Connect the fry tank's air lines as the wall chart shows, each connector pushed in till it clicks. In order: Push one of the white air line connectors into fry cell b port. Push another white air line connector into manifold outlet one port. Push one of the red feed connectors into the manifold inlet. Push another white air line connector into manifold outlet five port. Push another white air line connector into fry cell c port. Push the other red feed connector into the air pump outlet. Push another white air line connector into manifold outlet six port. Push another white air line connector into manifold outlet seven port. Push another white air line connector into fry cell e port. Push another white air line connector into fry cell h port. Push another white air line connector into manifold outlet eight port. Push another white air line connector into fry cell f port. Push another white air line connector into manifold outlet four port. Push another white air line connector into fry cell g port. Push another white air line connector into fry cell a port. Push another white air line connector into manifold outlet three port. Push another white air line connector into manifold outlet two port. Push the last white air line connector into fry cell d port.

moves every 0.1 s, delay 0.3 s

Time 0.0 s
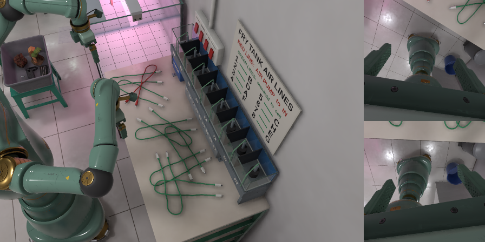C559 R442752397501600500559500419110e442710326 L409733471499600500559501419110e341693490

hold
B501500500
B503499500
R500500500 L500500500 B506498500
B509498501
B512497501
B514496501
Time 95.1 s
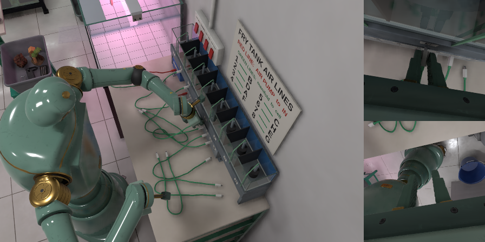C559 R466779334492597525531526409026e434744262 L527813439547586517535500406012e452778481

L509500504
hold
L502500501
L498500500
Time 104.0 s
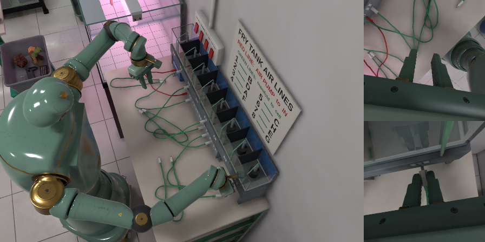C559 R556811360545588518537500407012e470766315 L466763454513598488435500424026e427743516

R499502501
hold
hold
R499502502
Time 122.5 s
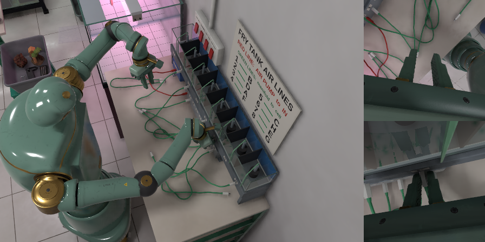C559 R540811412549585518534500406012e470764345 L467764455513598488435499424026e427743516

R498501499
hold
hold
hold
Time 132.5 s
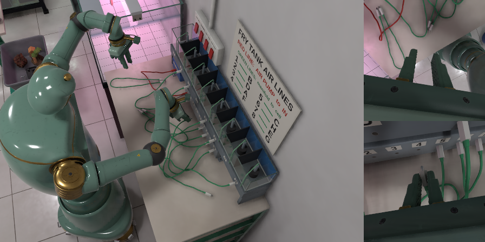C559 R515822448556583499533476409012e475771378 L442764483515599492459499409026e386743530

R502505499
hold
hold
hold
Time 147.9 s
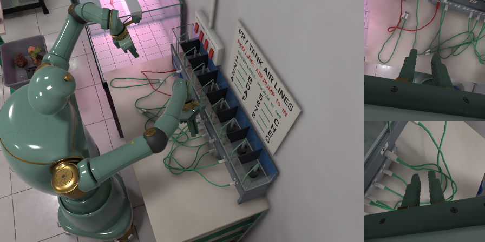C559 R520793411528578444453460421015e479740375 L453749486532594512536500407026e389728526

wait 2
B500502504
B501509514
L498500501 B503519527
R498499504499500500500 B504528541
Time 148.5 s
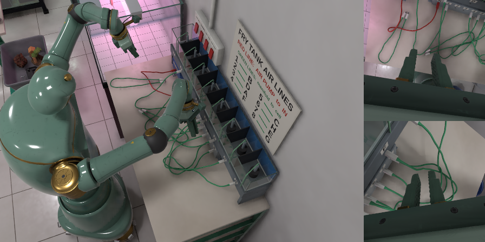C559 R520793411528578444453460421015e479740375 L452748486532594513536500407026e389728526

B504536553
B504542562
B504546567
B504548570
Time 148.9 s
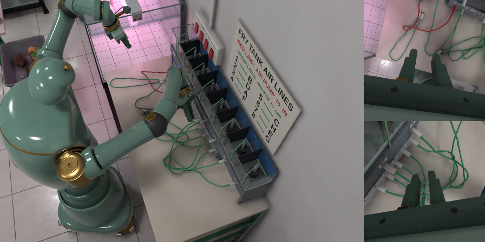C559 R515793435533578447462460417015e478740392 L440748504530594516545500411026e376728535

B505548571
B505546567
B504541560
B504534550
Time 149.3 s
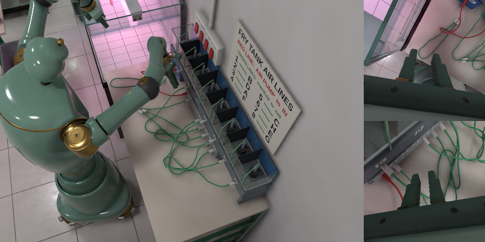C559 R496793484544578455480459411015e469740433 L409749535526594522563500422026e341728552

B503526538
B502517524
B501508510
hold
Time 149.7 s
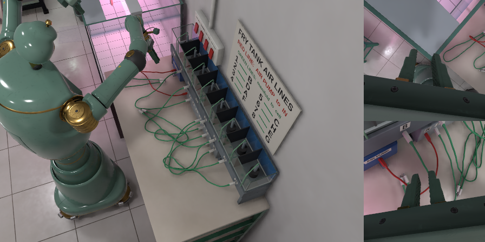C559 R473793521551577463495459409015e455740468 L378748556523594526575500434026e307728561

hold
hold
hold
hold
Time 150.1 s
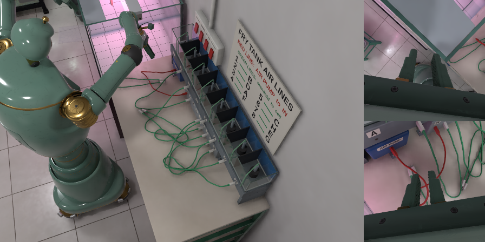C559 R469793526552577464498459409015e450740476 L373748559522594526577500436026e298728562

hold
R502515503
R503531507
R503542507
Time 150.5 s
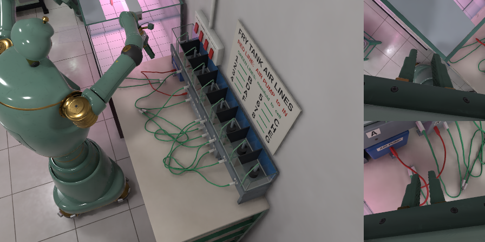C559 R469793526552577464498459409015e450740475 L373748559522594527577500436026e298728562

R503547505
R502548502
R501546499
R500539498
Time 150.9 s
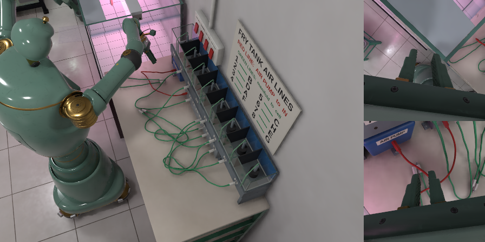C559 R470808529552577464498459409015e448749478 L373748559522594527577500436026e298728562

R500530499
R500516499
R500505499
hold
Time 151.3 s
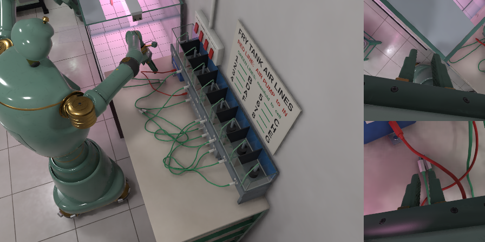C559 R471826529552577464498459409015e444762479 L373748559522594527577500436026e298728562

hold
R508505497500499500500
R515510494500498501500
R515512493501498501500
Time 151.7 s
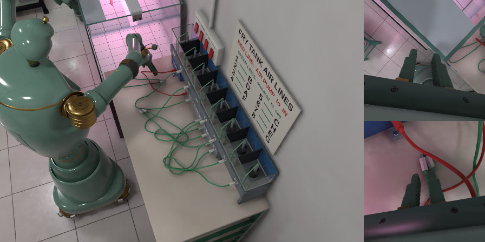C559 R471829529552577464498459409015e443765479 L373748559522594527577500436026e298728562

R511512494
R507509496
R504505497
R502502498
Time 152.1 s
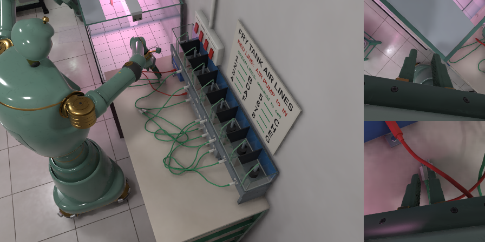C559 R477833526553578466500460409015e446767477 L373748559522594527577500436026e298728562

hold
hold
R501501499500500500484
hold
R500500499
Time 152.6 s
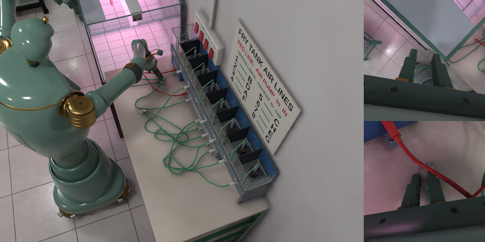C559 R478835525553578466501460408015e447768476 L373748559522594527577500436026e298728562

hold
hold
hold
R493496509506494500500
R486491518512488501500
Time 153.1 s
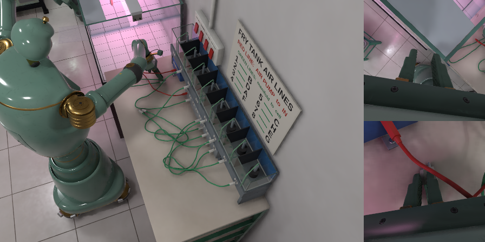C559 R478836525553578466501460408011e447768476 L373748559522594526577500436026e298728562

R485480519515486501500
R487470516515486502500
R491462512514487502500
R497458508512489501500
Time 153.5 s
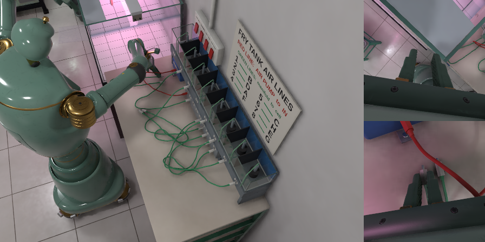C559 R474833530556581482512471405011e451765474 L373748559522594526577500436026e298728562

R503460507510490501500
R509466508509492501500
R517478509507495501500
R523491509505498501500
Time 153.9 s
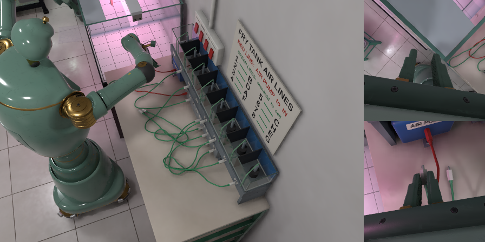C559 R471817535555583509531490405011e463754466 L373748559522594526577500436026e298728562

R524499508503499501500
R520501506
R511501503501500500500
R504500501
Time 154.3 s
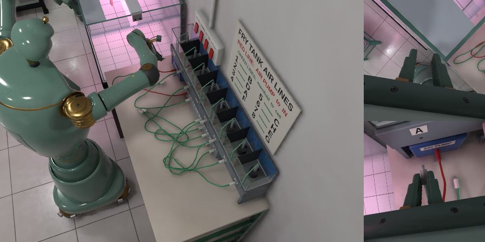C559 R479809539553582520537499407011e468751460 L373748559522594526577500436026e298728562

hold
hold
R499499499
hold
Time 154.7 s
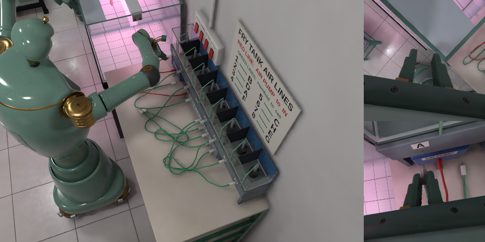C559 R484810540553582521537500407011e468753459 L373748559522594527577500436026e298728562

hold
hold
hold
hold
hold
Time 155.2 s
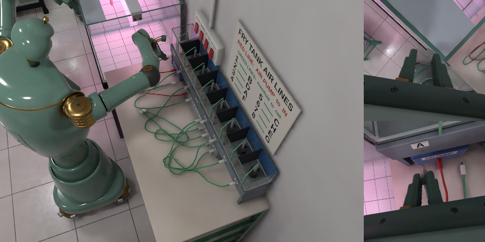C559 R484809540553582521537500407011e468752459 L373748559522594527577500436026e298728562

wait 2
R503498500
R507497500
R508497500
R507498501
R507499501
R507499501
R507499502
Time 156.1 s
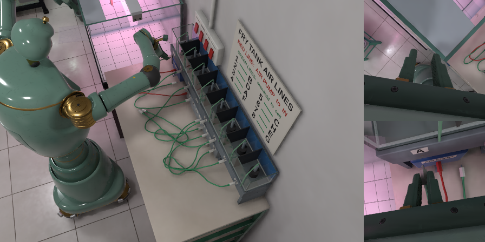C559 R486809540552582521537500407011e469752459 L373748559522594527577500436026e298728562

R507499502501500500500
R506499502
R507499503
R508499503
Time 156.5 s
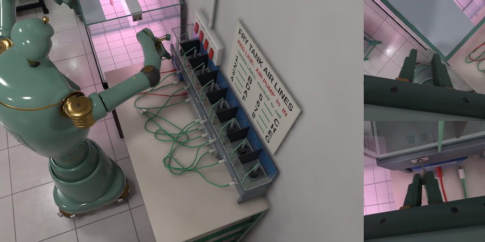C559 R489808541553582521537500407011e469753459 L373748559522594527577500436026e298728562

R510499504
R510499504
hold
R503499501
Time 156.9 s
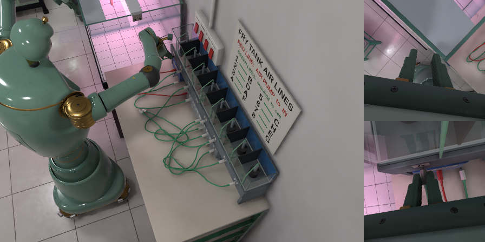C559 R491808542551583521537501407011e468753459 L373748559522594527577500436026e298728562

R499499499
R498499499
hold
hold
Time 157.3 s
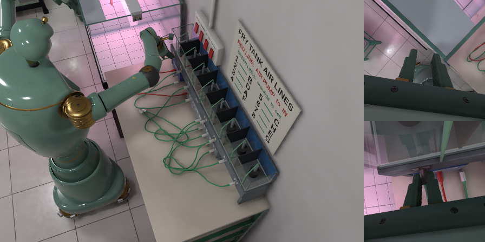C559 R492808542551583521537501407011e468754459 L373748559522594527577500436026e298728562

R498499499500500500515
hold
hold
R500499499
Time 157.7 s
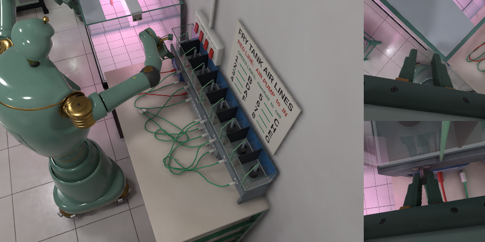C559 R492809542553582522537501407011e468754459 L373748559522594526577500436026e298728562

R497494498e501493499
R491485496
R487482488499502498500
R486487477497505494500
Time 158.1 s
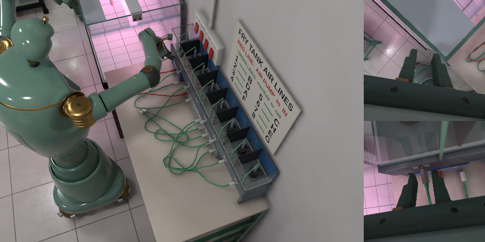C559 R491808542553582522537501407026e468753459 L373748559522594527577500436026e298728562

R488498468494509491500
R491509462492512489500
R496520466493510490500
R502531476496506494500
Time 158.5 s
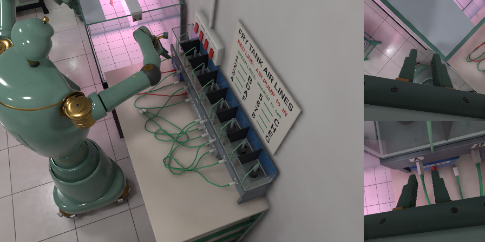C559 R486802536557580519534498406026e470748457 L373748559522594526577500436026e298728562

R508537485497504497500
R511537491
R511532495500500500500
R511527496
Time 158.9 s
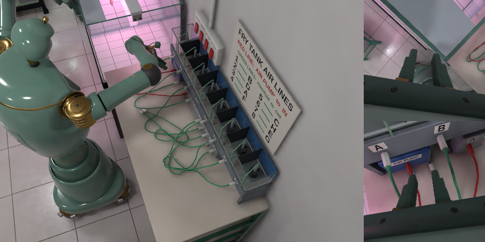C559 R485811523568573504520486403026e470749457 L373748559522594526577500436026e298728562

R508518497
R504508498
hold
hold
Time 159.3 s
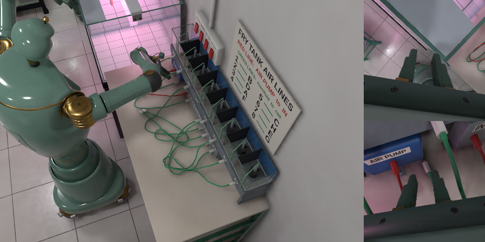C559 R490826520569572502519485403026e470758456 L373748559522594527577500436026e298728562

hold
R506505500
R512511499e500504499
R514514498
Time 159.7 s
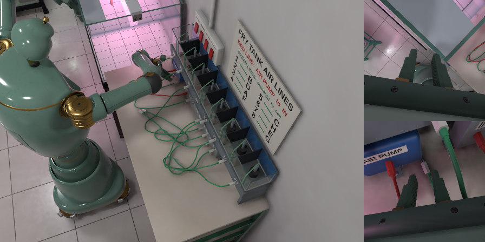C559 R491828520569572502519485403026e470759456 L373748559522594527577500436026e298728562

R513513499500499500500
R511513499
R509511499
R505506500
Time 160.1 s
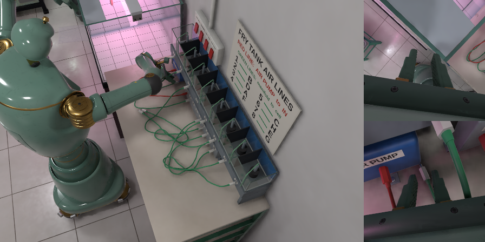C559 R496833519569572502519485403026e470761455 L373748559522594527577500436026e298728562

hold
hold
hold
R500500500500500501474
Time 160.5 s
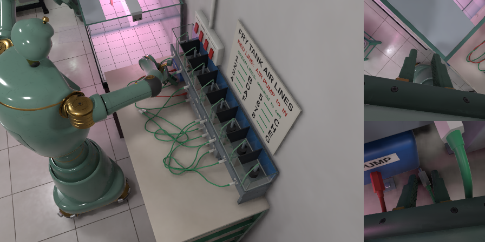C559 R499836519569572502519484403026e470764455 L373748559522594527577500436026e298728562

hold
R500500499500500500500
hold
hold
R501500500
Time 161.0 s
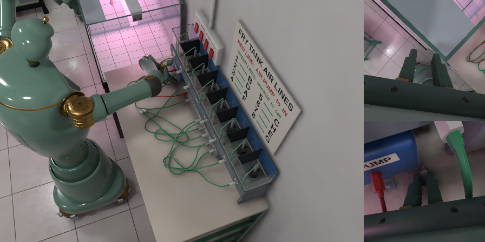C559 R499836519569572502519485403011e470764455 L373748559522594527577500436026e298728562

hold
R500500500
hold
R495496499
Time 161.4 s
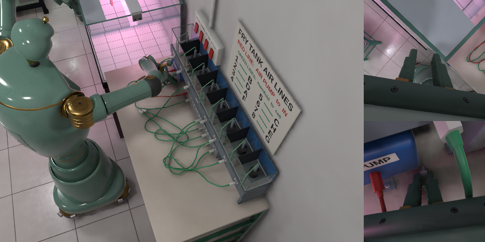C559 R499836519569572502519485403011e470764455 L373748559522594527577500436026e298728562

R488488499
R482482499
R479479499
R478476499500500501500
R478471498501500501500
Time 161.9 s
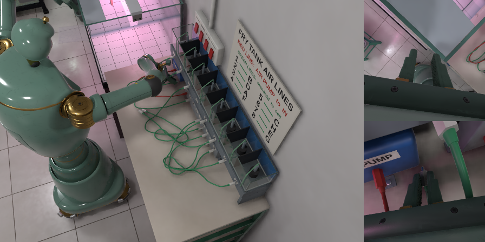C559 R496834519569572503520485403011e471763455 L373748559522594526577500436026e298728562

R479467496502501502500e503475498
R481463495503501503500
R485463488503499504500
R489465478504497504500
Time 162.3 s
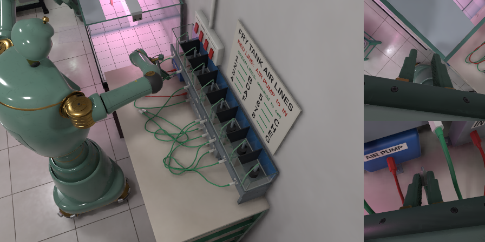C559 R487824519568573504520486403011e471756454 L373748559522594526577500436026e298728562

R497473466504495503500
R507485456503492502500
R513493451502490501500
R514496450502489501500
